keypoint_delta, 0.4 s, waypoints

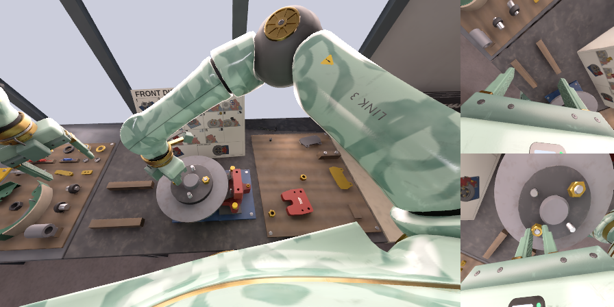R -175 440 219, 0 100 0, 84 0 -55, 20. L -437 355 219, 0 100 0, 72 0 69, 89. Base. Head -12 54. Camera 575, 0 81 59, 100 0 0

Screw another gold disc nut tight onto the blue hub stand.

R500502498489500507515499492 L500500500 B500500500
